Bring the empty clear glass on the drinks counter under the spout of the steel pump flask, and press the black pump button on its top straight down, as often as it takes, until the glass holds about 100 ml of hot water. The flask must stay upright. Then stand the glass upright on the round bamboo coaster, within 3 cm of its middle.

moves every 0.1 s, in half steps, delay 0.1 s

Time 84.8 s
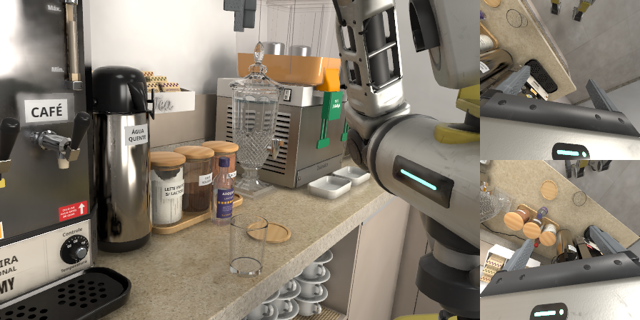C514 R498485451500600501514501401110e535464399 L496485360500600500514500401110e541465316

hold
R508504509501502498500
R519510527503506497500
R538516548502512494500
R555522565503518490500
R571526571503522487500e503492524
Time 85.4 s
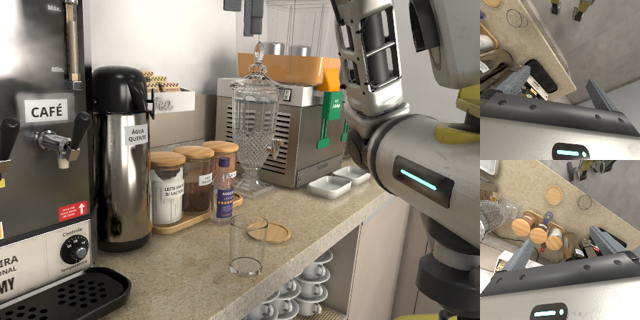C514 R504487458503600502507502400110e535464400 L496485360500600500514500401110e541465316

R580528570504524485500e506490524
R589524562506526484500
R595518552507528480500e481504513
R594512535507528480500e469512505
R591506520510528479500e467514498
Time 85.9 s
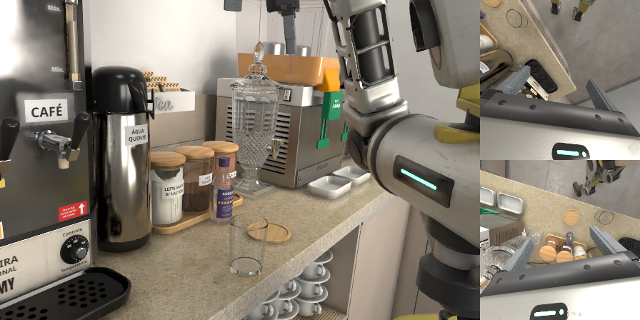C514 R528494475520598503484507402110e534463406 L496485360500600500514500401110e541465316

R585498504511528478500e467518493
R577492489509528477500e465522489
R568490476509528477500e470520483
R561488465508526475500e473522477
R553488453505526475500e460532476
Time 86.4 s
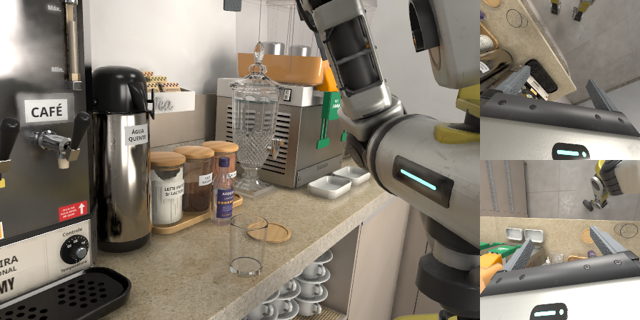C514 R549493473540591504461521410110e525467404 L496485360500600500514500401110e541465316

R545490444505526475500e446546477
R534494435504526474500e439554479
R525494427502528476500e439562482
R516496419504528477500e436572485
R508500413503528479500e434582491
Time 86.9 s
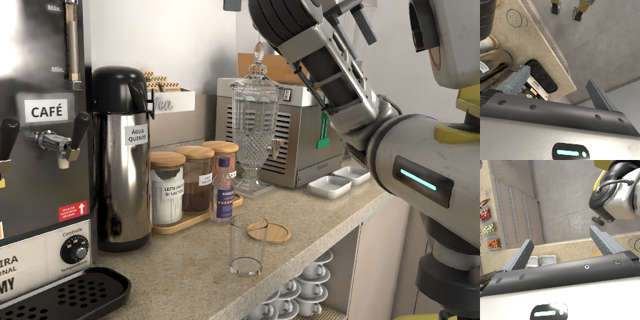C514 R560491455560580494446535423110e512480398 L496485360500600500514500401110e541465316

R497506405504530480500e434592497
R485514401506532484500e438602502
R472520397509532487500e445608509
R462526400509532489500e452610522
R458530414511528493500e463600529
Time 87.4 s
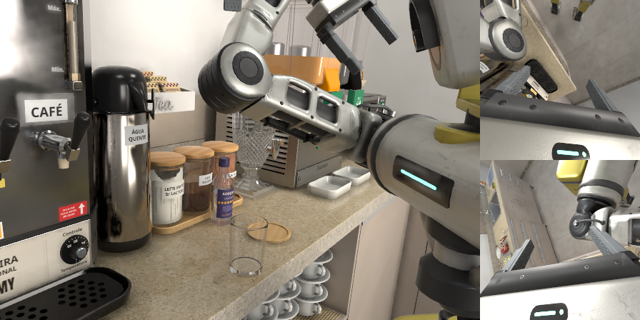C514 R556494428568571481433549444110e495506397 L496485360500600500514500401110e541465316

R456530434510524498500e472580539
R460528445508522499500e469576589
R459530452509520502500e470574653
R451536461510518503500e491556684
R449540467512518505500e513532671
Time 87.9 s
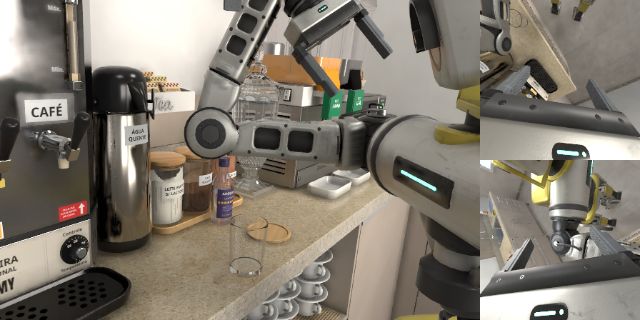C514 R545502411564572474424554464110e486529417 L496485360500600500514500401110e541465316

R449546470512520508500e529512651
R441556476514520512500e546492647
R434564486518520516500e555476636
R436570498521518518500e560466611
R441574508523516522500e557462585
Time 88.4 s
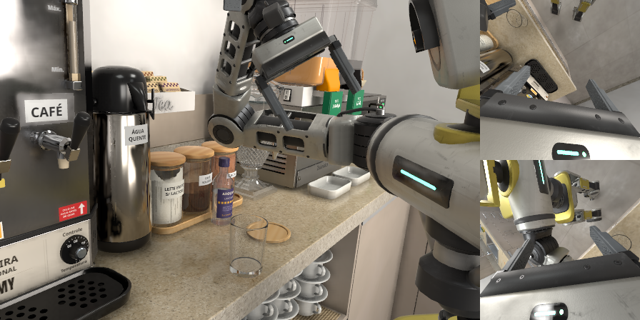C514 R529518405552582476415550487110e495531458 L496485360500600500514500401110e541465316

R449572517525512524500e549464563
R455568522527508523500e539464544
R461564527529504522500e531466529
R467562527530502520500e521470518
R471560528530500520500e515474510
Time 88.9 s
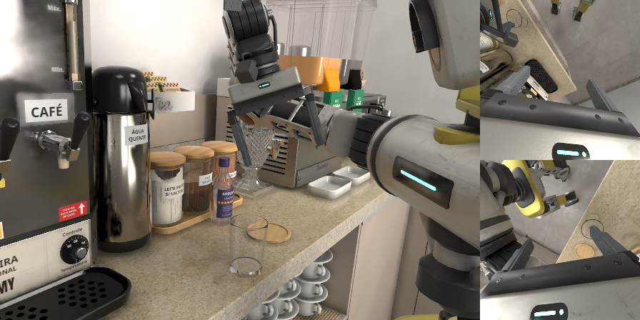C514 R516537410533594496406533504110e507522474 L496485360500600500514500401110e541465316

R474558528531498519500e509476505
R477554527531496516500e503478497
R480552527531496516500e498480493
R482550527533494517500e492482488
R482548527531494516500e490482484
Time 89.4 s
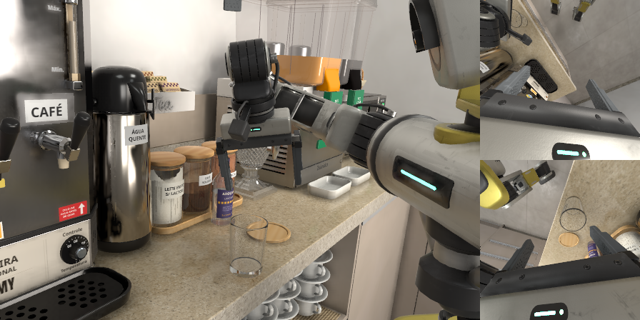C514 R510553418517595526402515509110e509516474 L496485360500600500514500401110e541465316

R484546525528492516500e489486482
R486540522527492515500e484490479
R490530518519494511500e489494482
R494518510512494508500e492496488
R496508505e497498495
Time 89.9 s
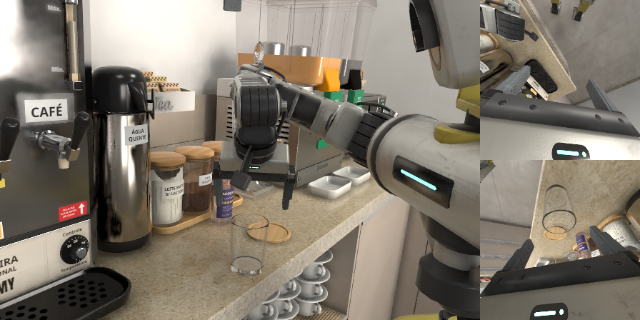C514 R506564424503588548400501504110e505513470 L496485360500600500514500401110e541465316

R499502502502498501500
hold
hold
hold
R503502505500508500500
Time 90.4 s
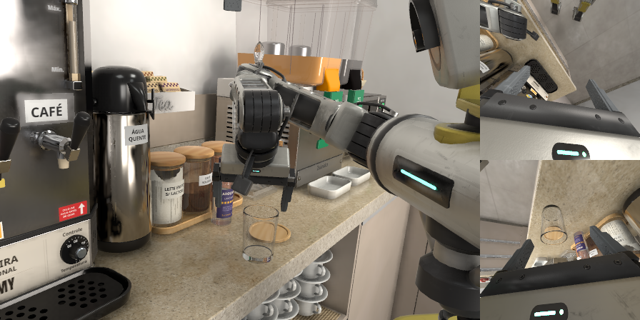C514 R506564424501587550400500503110e505512469 L496485360500600500514500401110e541465316

R507504514500514500500e512496510
R510506522500520500500e521490518
R514508527500526500500e527490523
R515512529500530500500e530490526
R515514529500530500497e532492527
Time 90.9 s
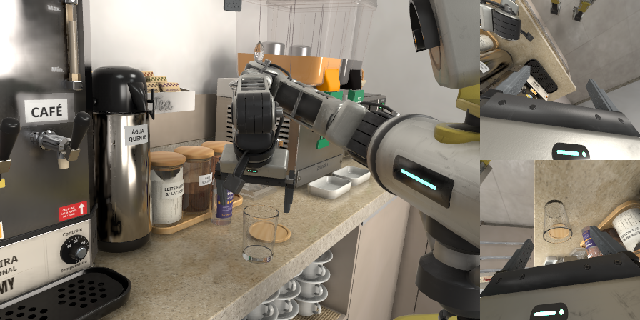C514 R508566429510587549402500520110e509511473 L496485360500600500514500401110e541465316

R514526530500522500500e530498526
R513542532500512500495e526510525
R513552532e521524525
R511556530
R508550525
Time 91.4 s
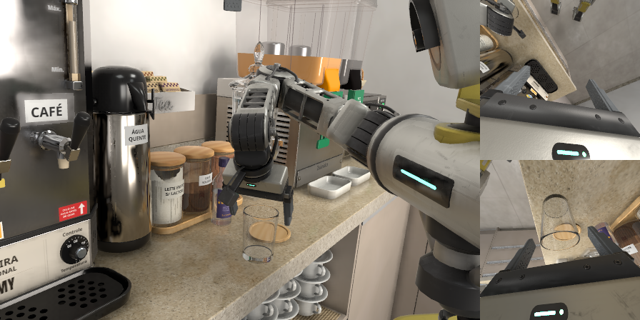C514 R512576438517587547406500534102e517512480 L496485360500600500514500401110e541465316

R506538518500500500484
R504520511
R502508504
hold
hold
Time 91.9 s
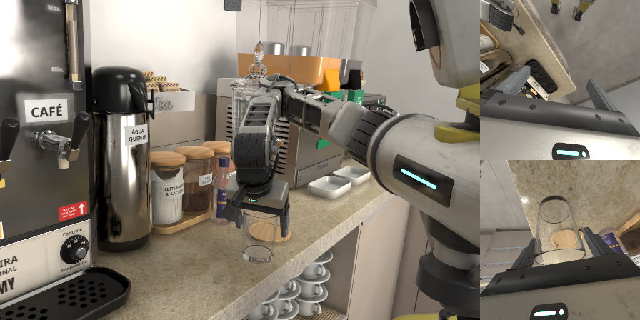C514 R513584442517587547406500534086e519518484 L496485360500600500514500401110e541464316

R498500499500500500472
hold
R500500500
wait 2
R500492500
R500486500
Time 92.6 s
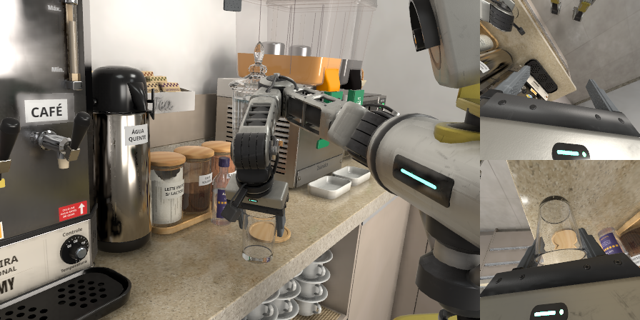C514 R513584441517587547406500534070e519518484 L496485360500600500514500401110e541464316

R500482500
R500480500
R500480500
R500484500
R501490498
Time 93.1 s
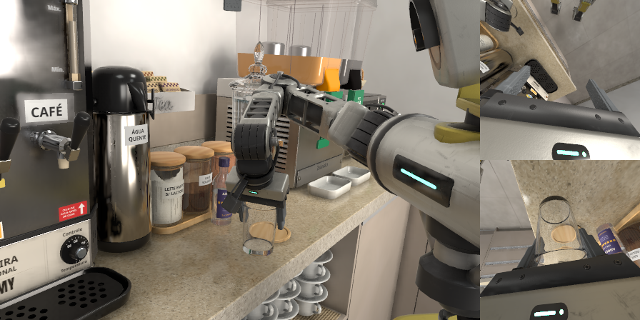C514 R513579442517587547406500534070e520517484 L496485360500600500514500401110e541464316

hold
R498498499
hold
R498498499500498500500
R491500498500492500500
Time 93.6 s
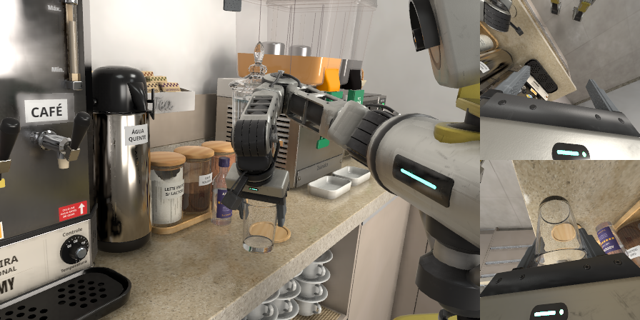C514 R513578441517587547406500534070e520516484 L496485360500600500514500401110e541464316

R481500497500486500500
R469500497500480500500
R458500493500474500500
R454500492500470500500e483486483
R452500491500468500500
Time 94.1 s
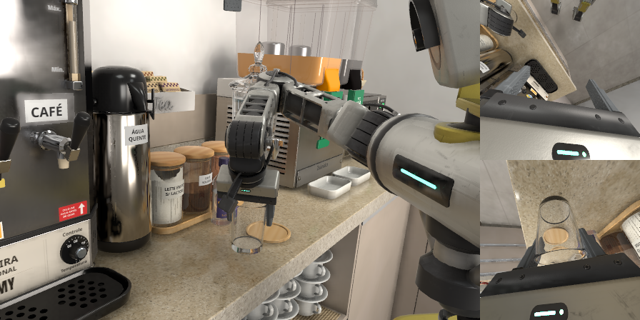C514 R505578440508586550401500516070e517515482 L496485360500600500514500401110e541464316

R451500490500466500500
R450500491500468500500
R451500493499468502500
R452500491499468502500
R452500491500466500500
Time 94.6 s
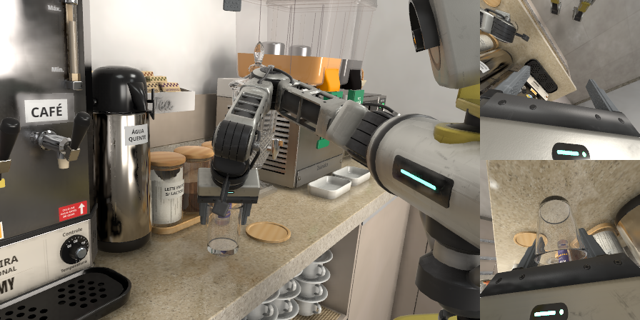C514 R492579438492587549401500485070e514514479 L496485360500600500514500401110e541465316

R451500490500466500500
R452500488500468500500
R452500488500468500500e495494493
R451500490500468500500e498496499
R451500490500468500500e498498499
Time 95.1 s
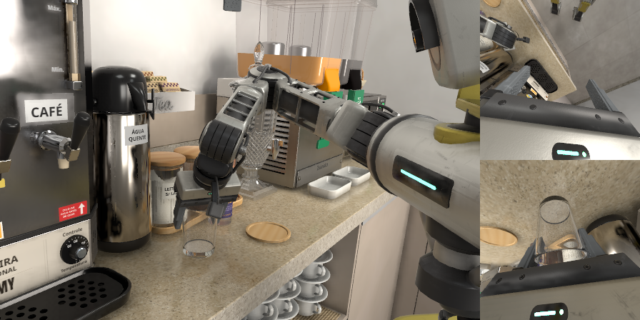C514 R478579435477586545411500455070e512513477 L496485360500600500514500401110e541465316

R454500490498466499500e502500501
R452500488499466502500e503498503
R454500490499468502500
R457500489500468500500
R464500493500472500500
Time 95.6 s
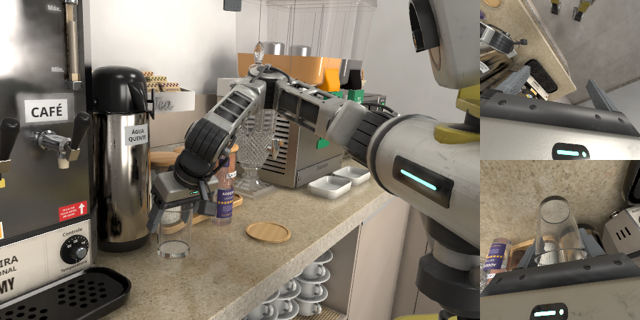C514 R465580433465587535429500429070e512513477 L496485360500600500514500401110e541465316

R470502498500476500500
R469506505500486500500
R464512511
R471516512
R482516511
